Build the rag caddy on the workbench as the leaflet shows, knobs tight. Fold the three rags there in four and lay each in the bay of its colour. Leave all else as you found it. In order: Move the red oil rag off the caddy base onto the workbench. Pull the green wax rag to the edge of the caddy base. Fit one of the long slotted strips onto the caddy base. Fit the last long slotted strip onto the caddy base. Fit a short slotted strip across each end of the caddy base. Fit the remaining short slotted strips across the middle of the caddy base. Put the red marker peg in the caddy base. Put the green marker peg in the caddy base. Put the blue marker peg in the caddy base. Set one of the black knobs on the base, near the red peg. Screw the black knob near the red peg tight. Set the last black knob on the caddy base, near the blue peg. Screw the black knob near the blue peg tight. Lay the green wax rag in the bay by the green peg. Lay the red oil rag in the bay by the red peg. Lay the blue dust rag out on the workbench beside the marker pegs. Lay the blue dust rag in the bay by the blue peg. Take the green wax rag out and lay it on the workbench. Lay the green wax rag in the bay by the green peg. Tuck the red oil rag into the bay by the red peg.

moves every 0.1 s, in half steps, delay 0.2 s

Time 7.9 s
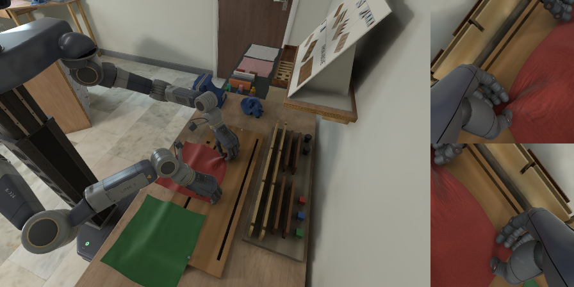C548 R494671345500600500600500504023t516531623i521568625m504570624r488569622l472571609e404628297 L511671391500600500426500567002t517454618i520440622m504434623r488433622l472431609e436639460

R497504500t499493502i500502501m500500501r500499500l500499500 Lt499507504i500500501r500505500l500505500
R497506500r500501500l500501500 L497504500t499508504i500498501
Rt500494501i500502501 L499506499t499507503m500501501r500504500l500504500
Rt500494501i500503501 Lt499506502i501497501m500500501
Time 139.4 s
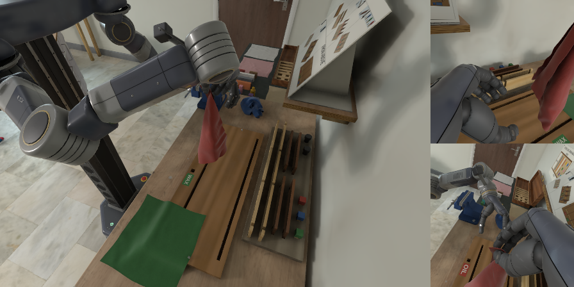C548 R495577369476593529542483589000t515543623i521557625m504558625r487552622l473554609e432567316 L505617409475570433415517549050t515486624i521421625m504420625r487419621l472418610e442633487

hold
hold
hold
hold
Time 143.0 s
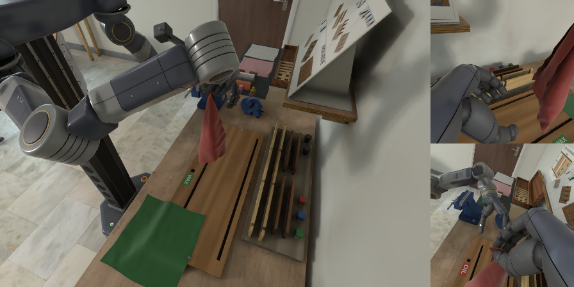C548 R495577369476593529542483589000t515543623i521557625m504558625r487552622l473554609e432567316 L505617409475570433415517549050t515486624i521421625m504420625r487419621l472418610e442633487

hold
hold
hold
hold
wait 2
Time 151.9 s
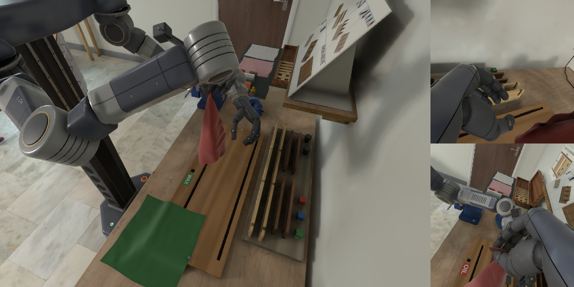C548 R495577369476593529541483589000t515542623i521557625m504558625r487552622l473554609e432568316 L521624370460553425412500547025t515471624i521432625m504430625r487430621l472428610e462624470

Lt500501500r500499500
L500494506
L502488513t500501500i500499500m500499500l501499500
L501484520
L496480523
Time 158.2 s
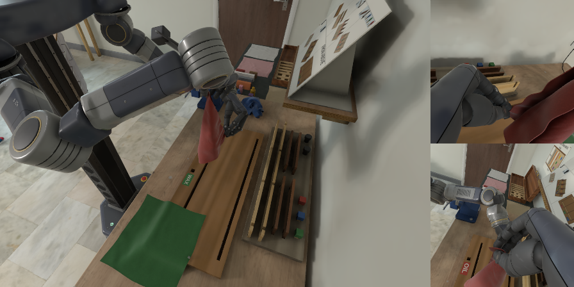C548 R494579367476592532551484584000t515542623i521557625m504558625r487552622l473554609e428569311 L511621377461556427412500547000t511458625i519452625m504451627r487453622l472451610e456628475

R491512486500520506500 L501484535507500495500
R493508493502512504500 L500492521
R496502499 L498496506
hold
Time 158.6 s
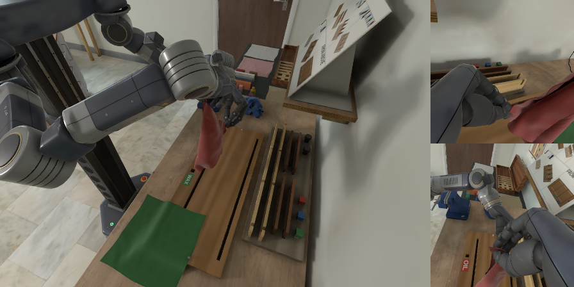C548 R493582365477590536563486576000t515543623i521557625m504558625r487552622l473554609e423572306 L511618384463561430411500546000t511458625i519452625m504451627r487453622l472451610e457626479

hold
hold
hold
R493504496499506501500 L496494504501500499500
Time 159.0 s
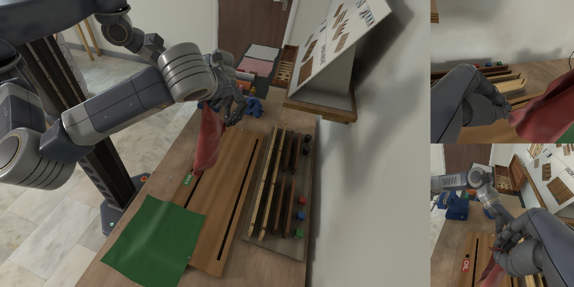C548 R493582365477590536563486576000t515543623i521557625m504558625r487552622l473554609e423572306 L511618384463561430412500547000t511458625i519452625m504450627r487453622l472451610e457626479

R488510492500514503500 L494490510504500498500
R487514488502520504500 L492488515505500497500
R485516484503524505500 L488486516505502497500
R483518483503524505500 L487482518505502497500
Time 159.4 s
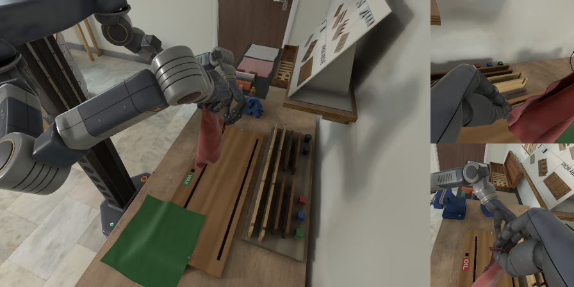C548 R491584363478590538570487570000t515543623i521557625m504558625r487552622l473554609e419574303 L511617386464563431411500547000t510458625i519452625m504450627r487453622l472451610e457626480

R482518484502524504500 L490482518507500498500m501509495
R484518485500526506500e462508477 L491484519505500497500
R484518485502526507500e459506477 L490484520507500495500
R482518487503524505500 L487484518507500495500
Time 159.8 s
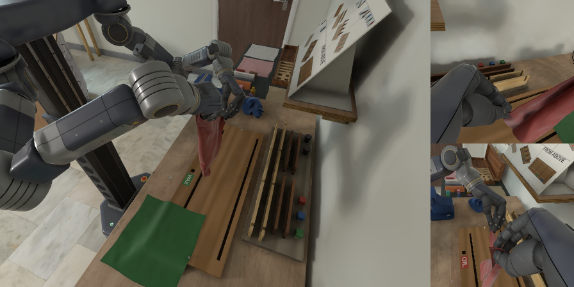C548 R488588360482588543583489555000t515543623i521557625m504558625r487552622l473554609e410578297 L509613390465567434412500547000t510457625i519453624m504449627r487453622l472451610e458624482

R482518487503524505500 L485486516507500498500
R482516487503526505500 L485486516507500498500
R482516487502526504500 L485484516505500497500
R482516490502526504500 L482486514505502497500
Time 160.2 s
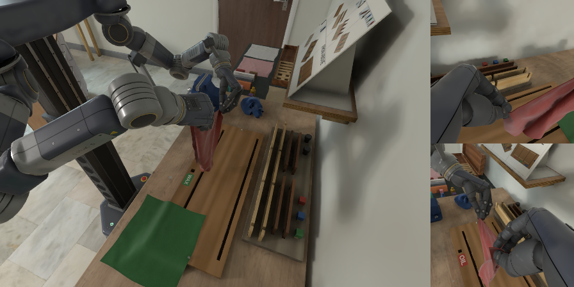C548 R485592357487587549592492538000t515543623i521557625m504558625r487552622l473554609e402580293 L507610394467571438412500547000t510457625i519453624m504449628r487453622l472451610e459622485

R481516491503524505500m501494497 L481488515507502495500
R481516491504524504500e462498488 L481488515507500495500
R481516491503526503500e460498488 L480486514505500497500
R481514491502526504500e465498491 L478488513507500498500
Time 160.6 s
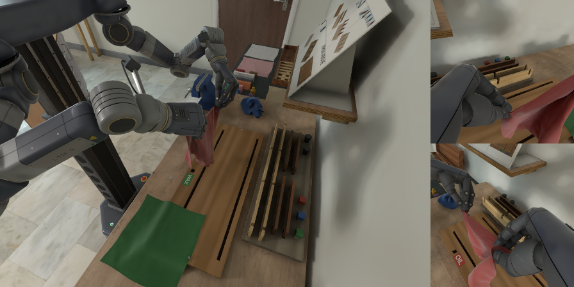C548 R482596355494585553598495520000t515543623i521557625m504558626r487552622l473554609e393581290 L503608397469575441412500547000t510457625i519453624m504449628r487453622l472451610e459621487

R481514491502526504500e467498492 L478488515508500497500
R481516491503526503500e466496494 L478488515507500495500
R481516491503526503500e466494494 L478488515507500495500
R481514491502526504500i499490497 L478488515507500498500
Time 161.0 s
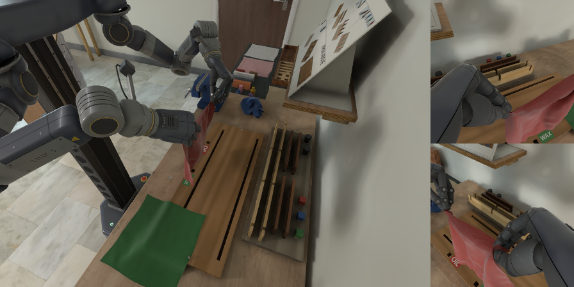C548 R479599354502583555600497500000t514544622i521556625m505559626r487552622l473554609e385581288 L498605399471578445412500547000t510457625i519453624m504448628r487453622l472451610e459619488

R483514493502526504500 L480488514505500497500
R486510495503520503500 L482490511505502497500
R490508496501514501500i499490496 L488494508
R494504498 L493496505
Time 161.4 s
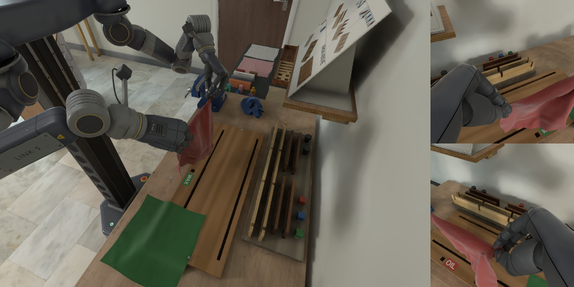C548 R476602352510582556598500482000t514545622i521556625m505557625r487552622l473554609e379579287 L494603402473582449412500547000t510456625i519456623m504448628r487453622l472451610e460618490

hold
hold
hold
hold
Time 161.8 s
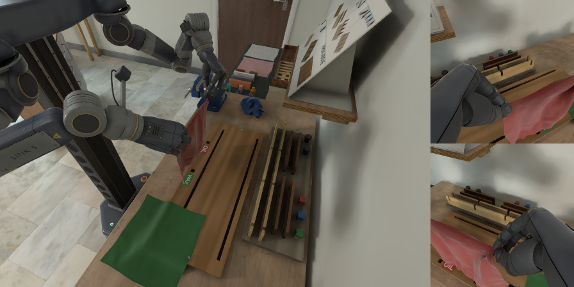C548 R475603352512582556598500479000t514545622i521556625m504557625r487552622l473554609e378579287 L494603402472582450412500548000t509455624i519456623m504447628r487453622l472451610e460618490

hold
hold
hold
hold
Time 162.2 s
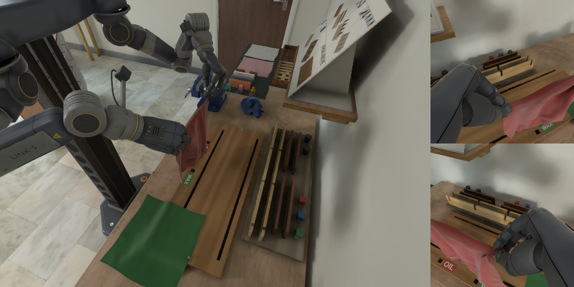C548 R475603352512582556598500479000t514545622i521556625m504557625r487552622l473554609e378579287 L494603402472582450412500548000t509455624i519456623m504447628r487453622l472451610e460618490

hold
hold
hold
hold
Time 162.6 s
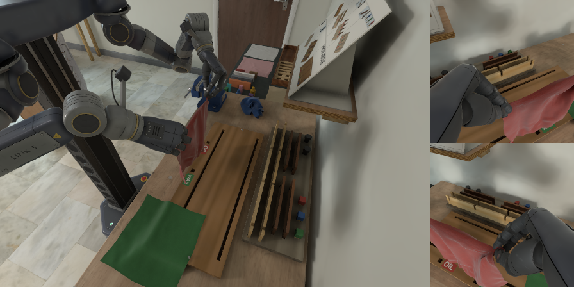C548 R475603352512582556598500479000t514545622i521556625m504557625r487552622l473554609e378579287 L494603402472582450412500548000t509455624i519456623m504447628r487453622l472451610e460618490

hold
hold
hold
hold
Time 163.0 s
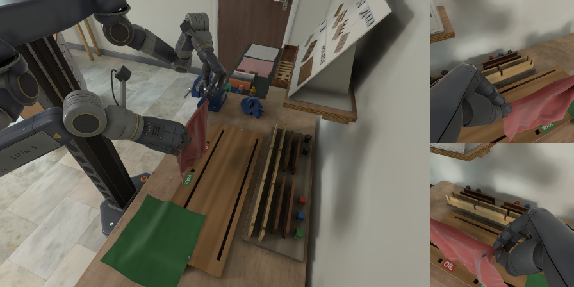C548 R475603352512582556598500479000t514545622i521556625m504557625r487552622l473554609e378579287 L494603402472582450412500548000t509455624i519456623m504447628r487453622l472451610e460618490

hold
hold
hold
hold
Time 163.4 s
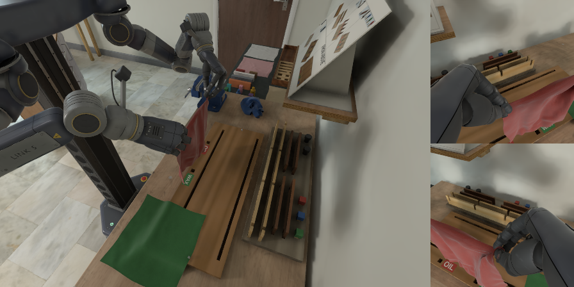C548 R475603352512582556598500479000t514545622i521556625m504557625r487552622l473554609e378579287 L494603402472582450412500548000t509455624i519456623m504447628r487453622l472451610e460618490

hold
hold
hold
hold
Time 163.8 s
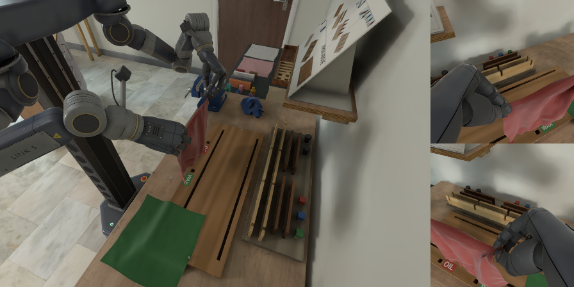C548 R475603352512582556598500479000t514545622i521556625m504557625r487552622l473554609e378579287 L494603402472582450412500548000t509455624i519456623m504447628r487453622l472451610e460618490

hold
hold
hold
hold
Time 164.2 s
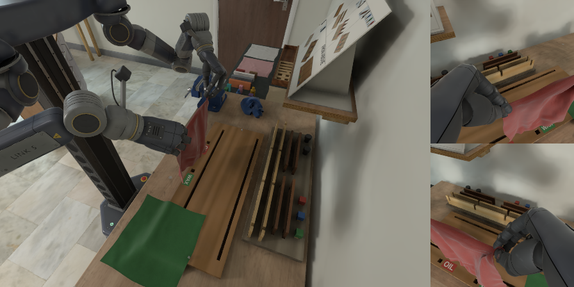C548 R475603352512582556598500479000t514545622i521556625m504557625r487552622l473554609e378579287 L494603402472582450412500548000t509455624i519456623m504447628r487453622l472451610e460618490

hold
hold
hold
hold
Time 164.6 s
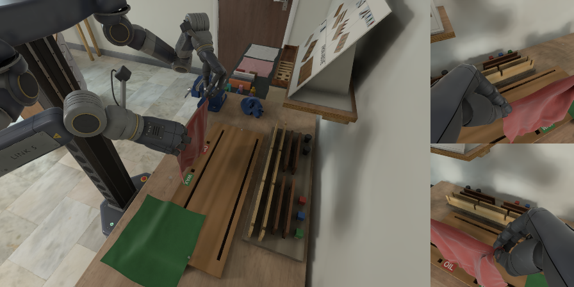C548 R475603352512582556598500479000t514545622i521556625m504557625r487552622l473554609e378579287 L494603402472582450412500548000t509455624i519456623m504447628r487453622l472451610e460618490

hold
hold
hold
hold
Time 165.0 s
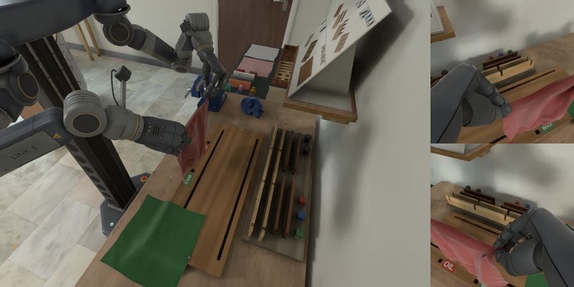C548 R475603352512582556598500479000t514545622i521556625m504557625r487552622l473554609e378579287 L494603402472582450412500548000t509455624i519456623m504447628r487453622l472451610e460618490

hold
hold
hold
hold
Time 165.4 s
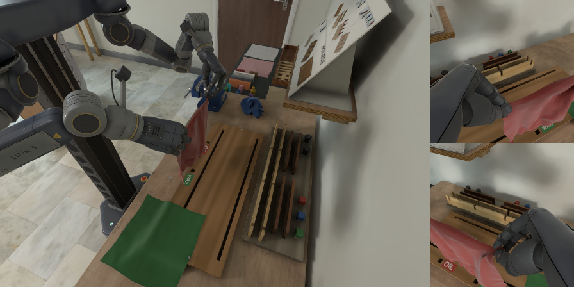C548 R475603352512582556598500479000t514545622i521556625m504557625r487552622l473554609e378579287 L494603402472582450412500548000t509455624i519456623m504447628r487453622l472451610e460618490

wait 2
B492499500
B477497500
R490496502500500500500 B462494500
B455493501
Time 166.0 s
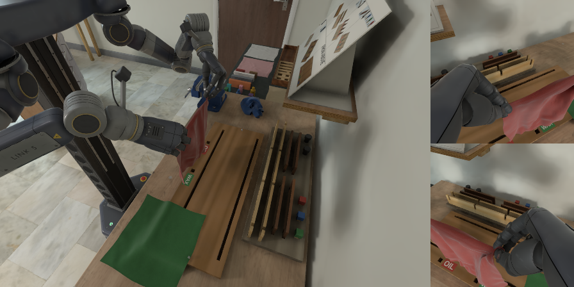C548 R473604352511582556598501480000t514545622i521556625m504557625r487552622l473554609e374579288 L492604403472582450412499548000t509455624i519456623m504447628r487453622l472451610e456618491

B457494501
B468496500
B484498500
hold
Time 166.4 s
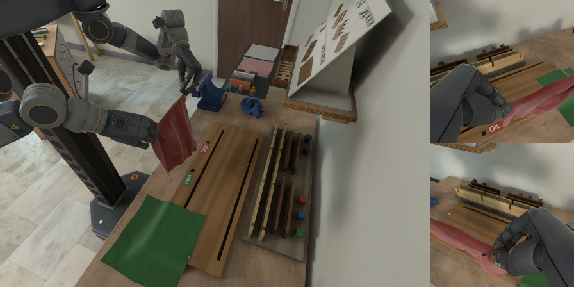C548 R450602357512582556598499480000t514545622i521556625m504557625r487552622l473554609e356579292 L469602407473582449412501547000t509455624i519456623m504447628r487453622l472451610e438618495

hold
hold
hold
hold
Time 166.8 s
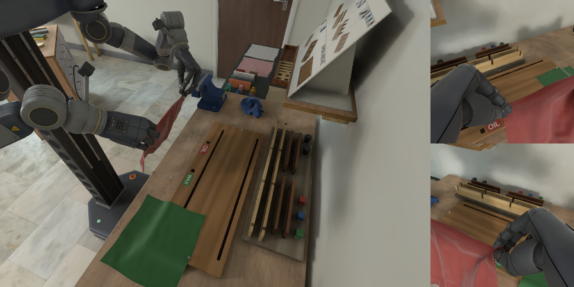C548 R455604356511582556598501480000t514545622i521556625m504557625r487552622l473554609e356579292 L473604407472582450412499547000t509455624i519456623m504447628r487453622l472451610e438618495

hold
hold
hold
hold
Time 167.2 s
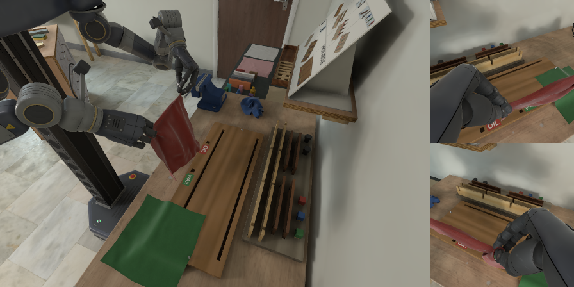C548 R452603357512582556598500480000t514545622i521556625m504557625r487552622l473554609e356579292 L470603407473582449412500547000t509455624i519456623m504447628r487453622l472451610e437618495

hold
R490502515 L488502516501500499500
R482506529497498500500 L483506531503502497500
R478512542494498500500 L480512544503502497500
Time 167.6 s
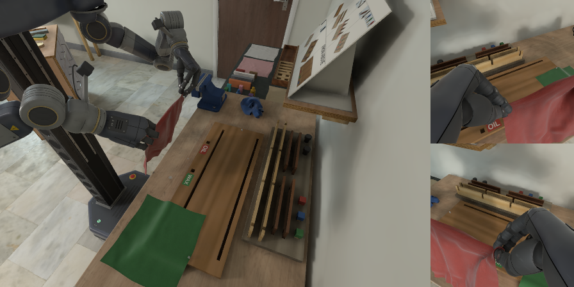C548 R453604358511582556598500480000t514545622i521556625m504557625r487552622l473554609e356579292 L471603408473582450412500547000t509455624i519456623m504447628r487453622l472451610e437618496

R479514551494498500500 L479516554504502498500
R478516555494496500500 L481518558505504497500
R476518554493496502500e530488503 L479518556505504497500
R476518554493496502500e536486505 L476516557505504497500
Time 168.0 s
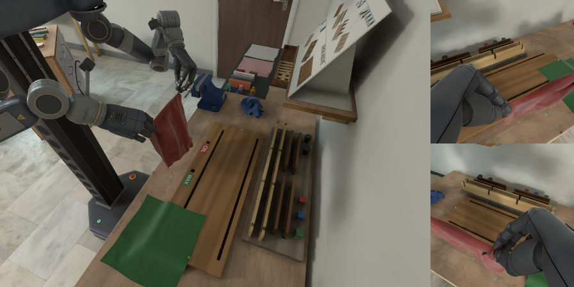C548 R448607368510584553598500482000t514545622i521556625m504557625r487552622l473554609e360578292 L467607419474584453413500549000t509455624i519456623m504447629r487453622l472451610e429623500

R475518552494498500500e536494505 L476516557507504498500
R475518552494498500500e542496510 L476518557507504498500
R476520551493496502500e547498513 L479520556505502497500e454516515
R479526548493496502500e549500514 L480526552505502497500
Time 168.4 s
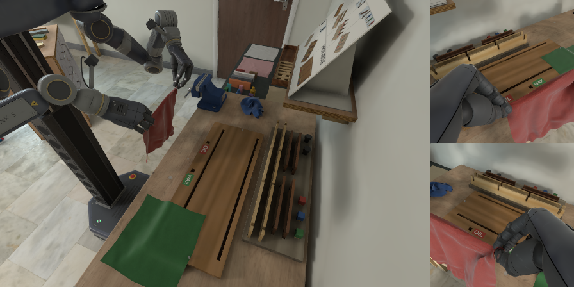C548 R443611380508587549599500484000t514545622i521556625m504557625r487552622l473554609e368577294 L462611431474586457414500552000t509455624i519456623m504447629r487453622l472451610e419627504

R480536541493498502500 L481536545508502497500
R487546526492500500500 L490544529508502497500
R494556510492500500500 L494554513507502495500
R496548499493500502500 L496546504505500497500
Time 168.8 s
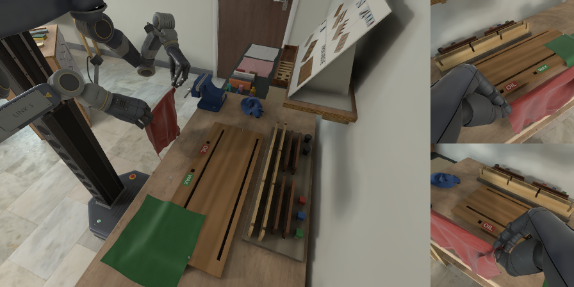C548 R440617388506589546599500487000t514545622i521556625m504557625r487552622l473554609e376577296 L459617440476589461415500553000t509455624i519456623m504447629r487453622l472451610e411631505

R496532496 L499532501505500497500
R497516497 L501516501504500498500
L500504503
hold
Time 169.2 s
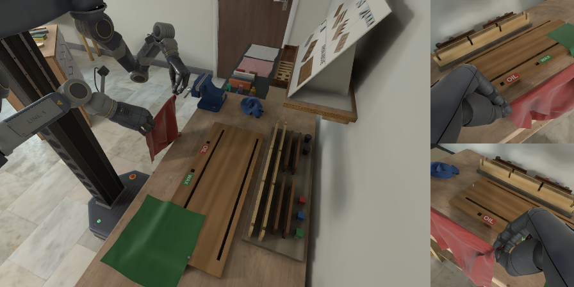C548 R439626389506590543599500487000t514545622i521556625m504557625r487552622l473554609e379583298 L458627440477590464415500553000t509455624i519456623m504447629r487453622l472451610e402637499

R498502496
hold
R500500494 L503498500
R507498493e503488503 L510498498
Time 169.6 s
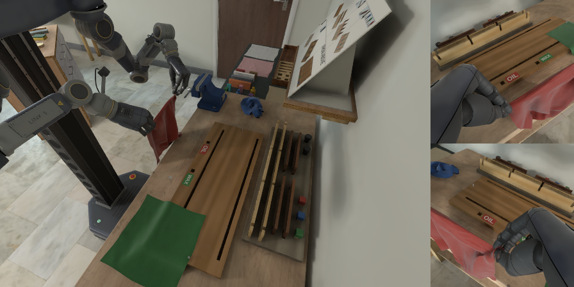C548 R440627389506590543599500487000t514545622i521556625m504557625r487552622l473554609e379583298 L458627440477590464415500553000t509455624i519456623m504447629r487453622l472451610e402637499

R518498489 L520496496
R527498484 L531496493
R534496482497502500500 L536496489
R536496481 L539494489
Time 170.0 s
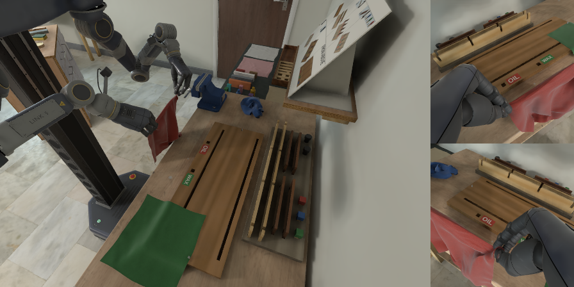C548 R443626387506590543599500487000t514545622i521556625m504557625r487552622l473554609e379582298 L462626439477590464416500554000t509455624i519456623m504447629r487453622l472451610e406635500

R537496479e506484500 L541494491
R537496479 L539494489501498499500
R534498480 L539496489
R534502480497500500500 L539500489
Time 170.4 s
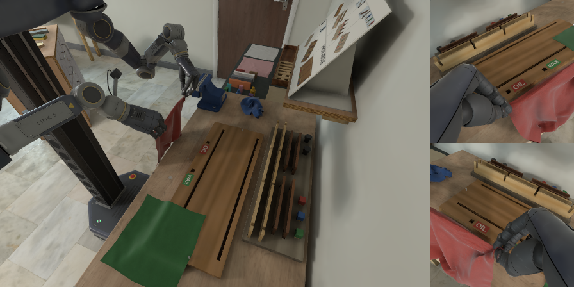C548 R452626384506591542599500486000t514545622i521556625m504557625r487552622l473554609e381579299 L470626436477591465416499554000t509455624i519456623m504447629r487453622l472451610e413632502

R534508480 L538506488e524484503
R533514481497502500500 L536512489503498497500
R530520484496502502500 L534518492504498496500
R527526484494502500500 L529524491504498496500
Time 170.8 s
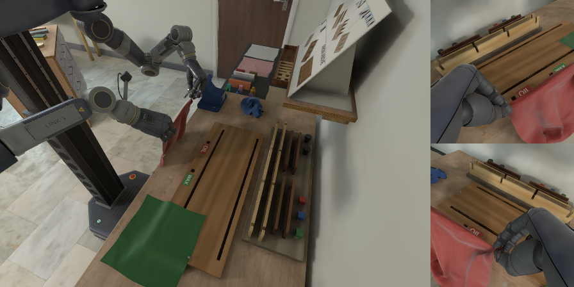C548 R460627381506591541599500486000t515544622i521555625m504557625r487552622l473554609e383580300 L478627433477591465415499553000t509455624i519456623m504447629r487453622l472451610e419629502

R526528486 L528528490
R523530486494500500500e515508510 L526528491503498497500
R523530489e515502508 L525528490503500497500
R525530487497500500500 L525528490503500497500
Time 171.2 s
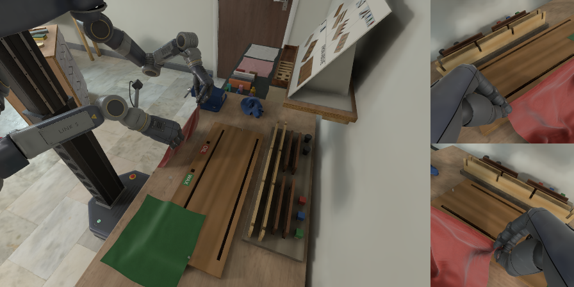C548 R466634379505592538599500486000t515544622i521556625m504556625r487552622l473554609e386582301 L485633431479592467415500553000t509455624i519456623m504447629r487453622l472451610e420629500

R523530489497502500500 L524528492503498497500
R523528489497502500500 L524528492503498497500
R523530489496500499500 L522530490504500498500
R522530490494500500500 L522530490504500498500
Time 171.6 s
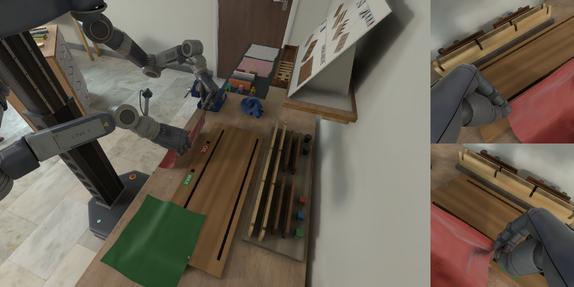C548 R471640376505593536599500486000t515544622i521556625m504556625r487552622l473554609e389584303 L491640429481593469415500552000t509455624i519456623m504447629r487453622l472451610e422629498

R521530489 L522528493503500497500
R516524491 L517522493503500497500
R511514494 L510514495
R504506496497500500500e507496504
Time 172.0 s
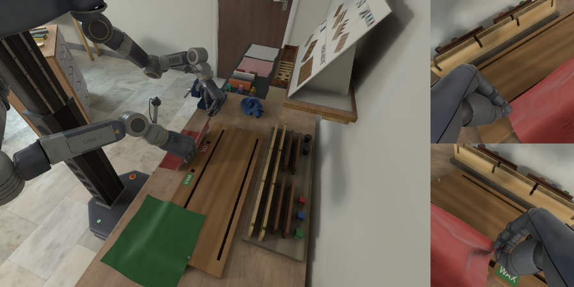C548 R476647375504594534599500486000t515544622i521556625m504556625r487552622l473554609e392587306 L495646427481594471415500553000t509455624i519456623m504447629r487453622l472451610e423629496

Re504494501
L499498501
hold
hold
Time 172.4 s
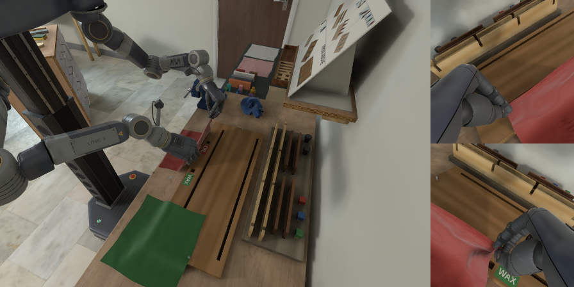C548 R477647374504594533599500486000t515544622i521556625m504556625r487552622l473554609e392586306 L496647427482594471415500553000t509455624i519456623m504447629r487453622l472451610e424629496

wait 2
R490504499 L492502503
R483508501 L483508504501500499500
R476514503497502500500 L476514506503500497500
R472518504 L473518506503500497500e475512504
R469520505497500500500 L471520506504500498500
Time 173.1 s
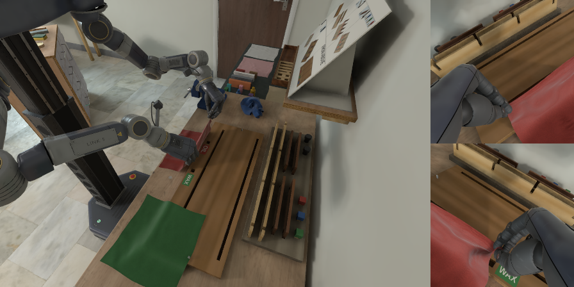C548 R475649375504594533599500486000t515544622i521556625m504556625r487552622l473554609e391588306 L494649427483594472415500553000t509455624i519456623m504447628r487453622l472451610e420632496

R470520503494500500500 L471520506504500498500
R472522504e494510500 L472520507
R472522504497500500500 L472520507504500498500
R472522504496500502500 L472522507
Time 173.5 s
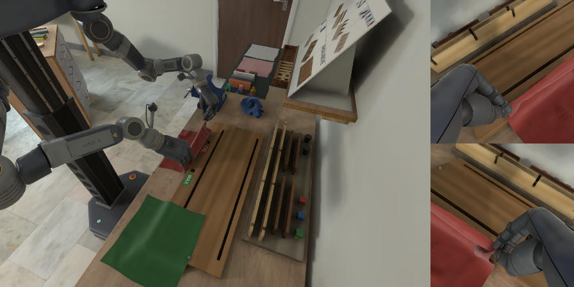C548 R469653376504595530599500486000t515544622i521556625m504556625r487552622l473554609e389591305 L488653428484595474415500553000t509455624i519456623m504447628r487453622l472451610e413635495

R472524504496500502500 L472522507
R473522506497500500500 L472522507503500497500
R473522506497500500500 L472522507
R473522503496500502500 L472522507504498498500
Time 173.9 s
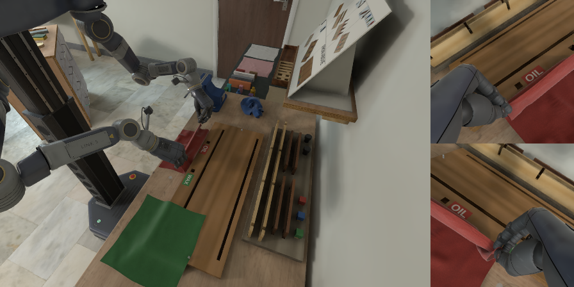C548 R464659377504596528599500486000t515544622i521556625m504556625r487552622l473554609e387595305 L483658430485596476415500553000t509455624i519456623m504447628r487453622l472451610e405639493

R473524503496502502500 L472522507
R473524506494502500500e495518503 L474524509504500498500
R473522506e496514504 L472524510504498498500
R473522506496502502500e495516503 L472522510504498498500
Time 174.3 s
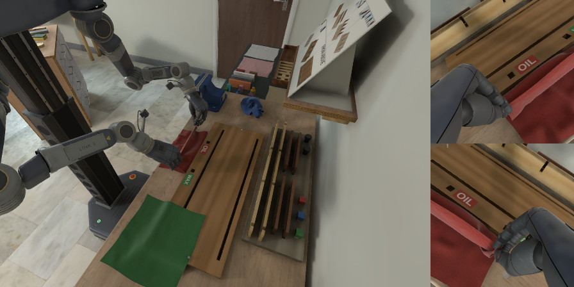C548 R458664378503597525599500485000t515544622i521556625m504556625r487552622l473554609e385600306 L477664431487597478415500552000t509455624i519456623m504447628r487453622l472451610e396643487

R473524506496502502500e495518506 L474522509504498498500
R473524506494504500500e493522507 L474524509505498497500
R476522506494504500500e493520507 L475520510505496497500
R480518504e495516506 L481514507
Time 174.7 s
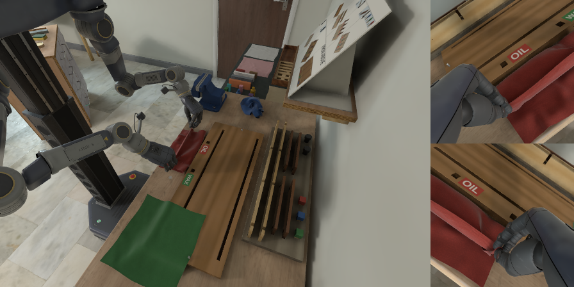C548 R454668380503597523599500485000t515544622i521556625m504556625r487552622l473554609e384603307 L472668432488597480414500551000t509455624i519456623m504447628r487453622l472451610e388646480

R485512502497502500500e497510503 L485512505
R492506500 L489508506503500500500
hold
hold
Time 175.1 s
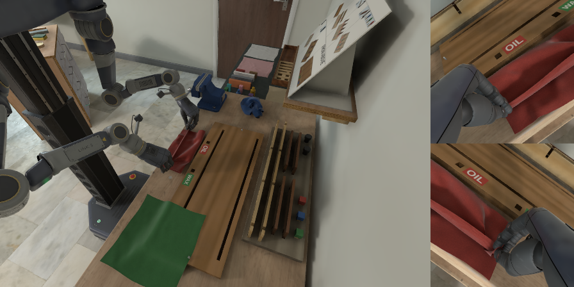C548 R450672381504598520598500483000t515544622i521556625m504556625r487552622l473554609e383607308 L468672433490598481413500550000t509455624i519456623m504447629r487453622l472451610e379647458

hold
R497500497
hold
R496500499 L497500503e496498499
